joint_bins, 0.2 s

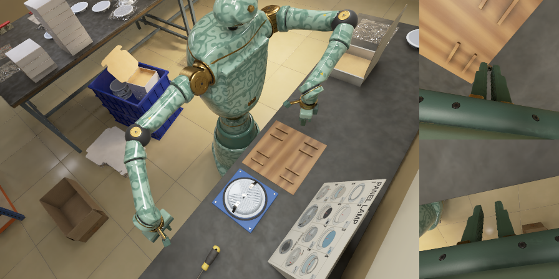R joints 22 89 -36 62 124 -85 168, 313 -715 99, 0 -1 -100, 11 -99 1, 20. L joints 108 16 -117 106 116 -76 137, 418 46 129, 1 -1 -100, -50 87 -1, 8. Torso joints 348. Base. Camera 714 -625 1087, -49 28 -83, 69 71 -17

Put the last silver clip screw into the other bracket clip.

126 131 127 132 129 131 129 47 128 129 128 129 127 128 128 14 128 141 84 111
